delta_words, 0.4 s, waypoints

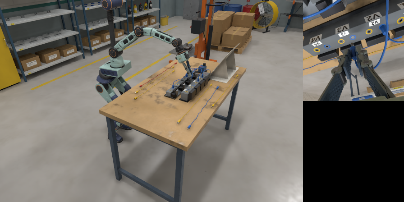R 309 780 1661, 40 85 -34, 65 0 76, 13. Base. Camera 944, -1 53 85, 100 2 0

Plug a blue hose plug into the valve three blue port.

R right 21 down 33 near 12 tipnear 2 cw 4 tipright 2 close 13
